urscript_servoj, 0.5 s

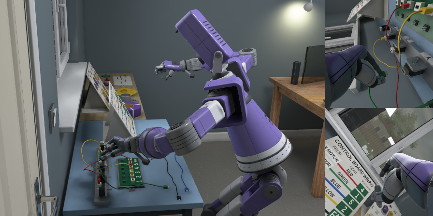R joints 90 115 -70 123 20 3 54, 468 -424 334, 71 -7 -70, 65 44 62, 14, tips 17 27 106, 17 67 108, 7 43 74, -10 40 66. L joints 104 76 -107 124 -21 -31 34, 541 261 146, 82 31 -48, -39 92 -6, 3, tips 17 -34 124, 16 -60 125, 7 -45 62, -11 -43 55. Torso joints 402. Base. Camera 0 1576 843, 20 -92 -32, -97 -22 3
servoj([1.5661, 2.0125, -1.2141, 2.1483, 0.3516, 0.0516, 0.9509]) # right
rq_move(218) # right
set_thumb([0.017, 0.027, 0.106]) # right
set_index([0.017, 0.067, 0.108]) # right
set_middle([0.007, 0.043, 0.074]) # right
set_ring([-0.010, 0.040, 0.066]) # right
servoj([1.8130, 1.3309, -1.8690, 2.1590, -0.3716, -0.5488, 0.5852]) # left
rq_move(246) # left
set_thumb([0.017, -0.034, 0.124]) # left
set_index([0.016, -0.060, 0.125]) # left
set_middle([0.007, -0.045, 0.062]) # left
set_ring([-0.011, -0.043, 0.055]) # left
set_torso([0.402])
set_base([0.000, 0.000, 0.0000])

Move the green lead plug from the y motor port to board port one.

set_thumb([0.017, 0.026, 0.107]) # right
set_index([0.017, 0.068, 0.107]) # right
set_ring([-0.010, 0.041, 0.066]) # right
servoj([1.6290, 1.4807, -1.7622, 2.3717, -0.9143, -0.7746, 1.0580]) # left
rq_move(255) # left
set_thumb([0.018, -0.046, 0.120]) # left
set_index([0.018, -0.047, 0.121]) # left
set_middle([0.007, -0.045, 0.063]) # left
set_base([0.000, 0.000, -0.0001])
